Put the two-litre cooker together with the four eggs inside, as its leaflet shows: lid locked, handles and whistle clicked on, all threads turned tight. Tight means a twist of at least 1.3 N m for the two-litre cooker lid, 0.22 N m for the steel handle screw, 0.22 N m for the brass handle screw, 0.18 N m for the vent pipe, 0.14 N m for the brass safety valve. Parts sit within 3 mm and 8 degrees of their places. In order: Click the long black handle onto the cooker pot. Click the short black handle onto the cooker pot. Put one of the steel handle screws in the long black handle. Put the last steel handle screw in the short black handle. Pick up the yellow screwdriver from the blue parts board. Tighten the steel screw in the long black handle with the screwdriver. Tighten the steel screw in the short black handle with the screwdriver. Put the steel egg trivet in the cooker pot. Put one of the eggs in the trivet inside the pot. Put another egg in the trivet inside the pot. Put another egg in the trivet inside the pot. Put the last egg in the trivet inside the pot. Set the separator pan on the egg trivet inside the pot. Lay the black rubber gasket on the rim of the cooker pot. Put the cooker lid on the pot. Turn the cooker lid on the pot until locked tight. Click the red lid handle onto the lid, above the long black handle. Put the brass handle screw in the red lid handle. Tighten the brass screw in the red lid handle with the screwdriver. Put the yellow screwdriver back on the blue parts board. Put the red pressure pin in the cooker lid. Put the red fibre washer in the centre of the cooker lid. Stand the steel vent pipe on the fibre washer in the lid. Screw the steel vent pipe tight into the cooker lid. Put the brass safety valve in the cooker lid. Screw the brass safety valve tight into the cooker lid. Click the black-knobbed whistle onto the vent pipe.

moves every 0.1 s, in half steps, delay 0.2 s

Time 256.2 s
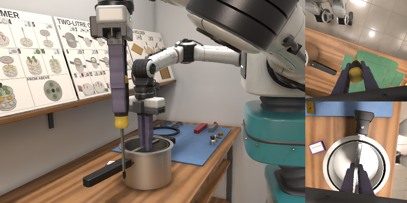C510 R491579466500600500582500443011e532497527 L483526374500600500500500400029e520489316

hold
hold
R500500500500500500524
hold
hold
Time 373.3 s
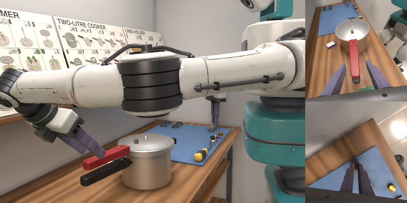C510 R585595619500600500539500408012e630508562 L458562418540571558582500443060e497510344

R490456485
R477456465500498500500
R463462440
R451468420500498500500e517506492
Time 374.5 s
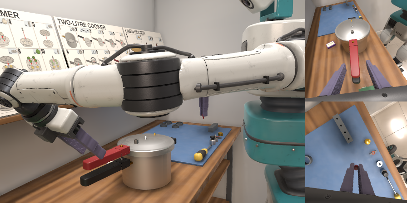C510 R559575578500600501543501410012e633508561 L458562418540571558582500443060e497510344

R433476394498496500500
R433474396
R435474396498498500500
R435476396498496500500e400478508
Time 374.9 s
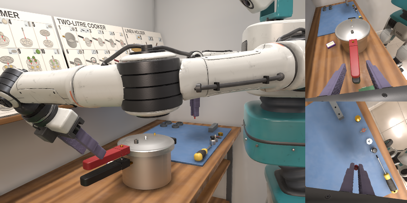C510 R545570555500600501545501411012e619505566 L458562418540571558582500443060e497510344

R435476396e393472501
R435474396498496500500
R435476396
R433474396498498502500
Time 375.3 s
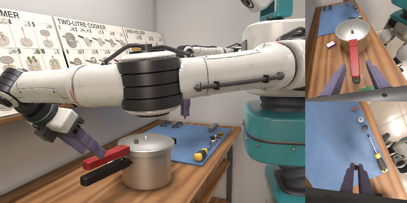C510 R531564532500600501547501412012e596501568 L458562418540571558582500443060e497510344

R433474396498496502500
R435476396e392470448
R435478396498496500500e396470438
R433482396e401478429
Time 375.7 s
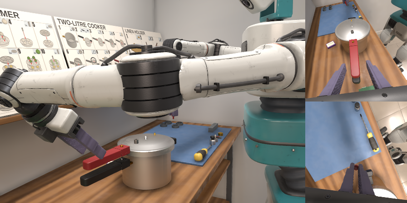C510 R516559510500600501549501413012e570496561 L458562418540571558582500443060e497510344

R433488394498498502500e406486420
R433494394498496502500e416490415
R433498396
R433502396500496502500
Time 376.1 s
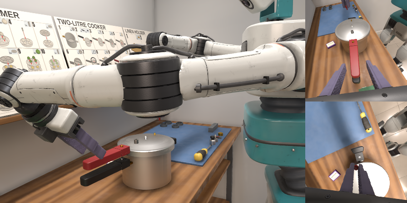C510 R502555487501600501551500414012e548491545 L458562418540571558582500443060e497510344

R436504400
R446512415499496504500
R457518435e471506433
R472520461
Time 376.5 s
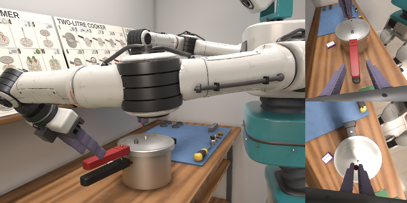C510 R488555464502600501553500415012e532490523 L458562418540571558582500443060e497510344

R485518482
R493512495
R498504500500500500500
hold
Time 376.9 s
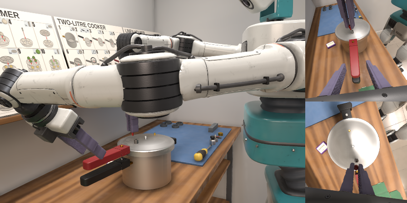C510 R482559454500600500554500416012e527492513 L458562418540571558582500443060e497510344

hold
R503500504
R507500507
R512502511
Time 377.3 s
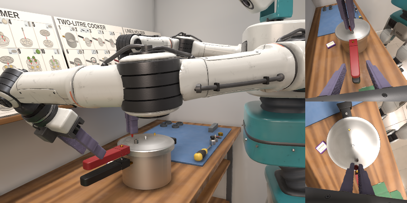C510 R481559454500600500554500416012e527492513 L458562418540571558582500443060e497510344

R512506511
R509508505
R504508501500500498500
hold
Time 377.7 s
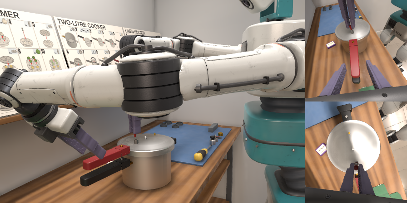C510 R484560456500600500554500416012e528493516 L458562418540571558582500443060e497510344

hold
hold
R500502500
R500504500
R500508500498500502500
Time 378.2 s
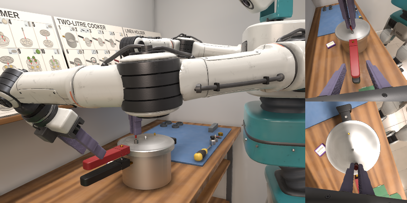C510 R484561456501600500554500416012e528493516 L458562418540571558582500443060e497510344

R500512500
R502514502
R500514500
R500510500
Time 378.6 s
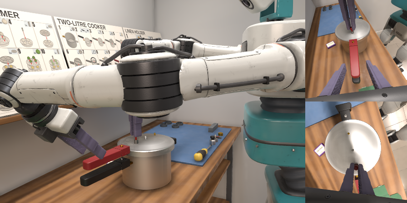C510 R484563456500600499554500416012e528494517 L458562418540571558582500443060e497510344

R500506500
hold
hold
hold
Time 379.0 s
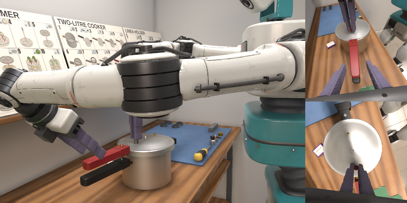C510 R484565456500600499554500416012e528495517 L458562418540571558582500443060e497510344

R500500500500500500516
hold
hold
hold
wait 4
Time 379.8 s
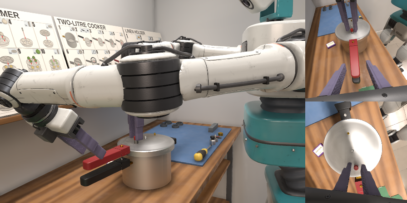C510 R484565456500600499554500416028e528495517 L458562418540571558582500443060e497510344

R500490500
R503480504
R515474518500504500500
R529472534500508500500
R544476556500516500500e533480562
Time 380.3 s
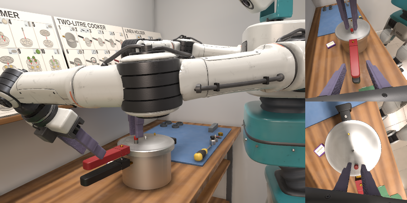C510 R485562456499600499554500416028e528494517 L458562418540571558582500443060e497510344

R561486576500520498500e548484582
R571494589500522498500e561492592
R576500595500524498503
R578502594502526498500
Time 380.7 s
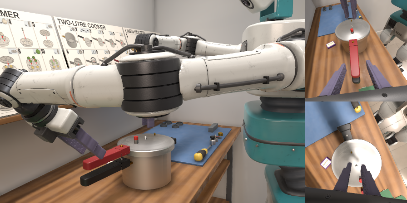C510 R496558470499600499543500410028e536491531 L458562418540571558582500443060e497510344

R578506594502526498500
R576514595500524498500
R576522595500524498500e604514568
R576528595502524498500
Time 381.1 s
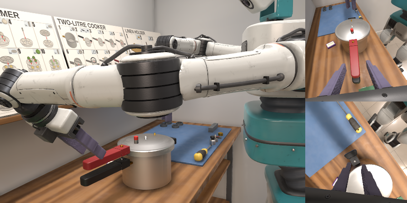C510 R512559490499600499525500403031e553492550 L458562418540571558582500443060e497510344

R575532593502524498500
R575536593499524496500
R573536593500524498500
R573534593502524498500
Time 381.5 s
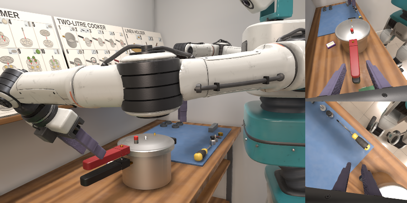C510 R528565511499600499507499400031e578497564 L458562418540571558582500443060e497510344

R573534591502524498500
R573534591502524498500
R573534591502524498500
R573534591502524500500
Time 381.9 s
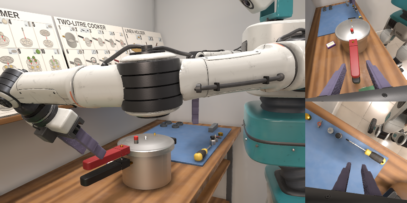C510 R544572531499600499489499401031e607504568 L458562418540571558582500443060e497510344

R573534591502524500500e605518459
R573534591502524500500e591516457
R571534589502524500500e575510457
R566530584502522498500e560506463
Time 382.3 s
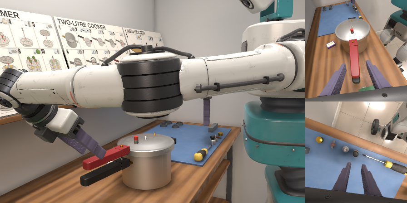C510 R561580551499600499471499404031e633508561 L458562418540571558582500443060e497510344

R556526571500518498500e541506472
R539518551502512500500
R524510531502508500500
R510504515
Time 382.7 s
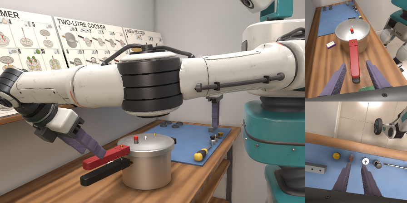C510 R574586567500600499457499410031e646510553 L458562418540571558582500443060e497510344

hold
R500500500
hold
R500502500
R500508498
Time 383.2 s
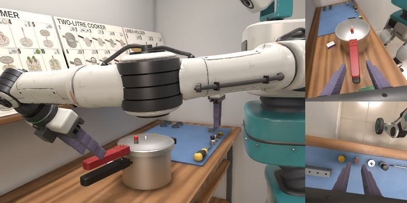C510 R576587570500600500455499411031e648510551 L458562418540571558582500443060e497510344

R502516498500502500500
R504526497
R504534497
R502536498
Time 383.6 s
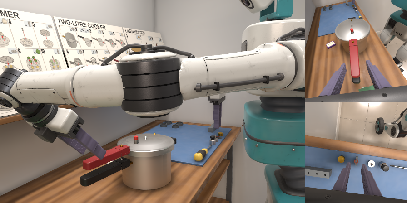C510 R576589570500600500454500411031e648510551 L458562418540571558582500443060e497510344

R502534498
R502528498
R502522500502500500500
R500516500
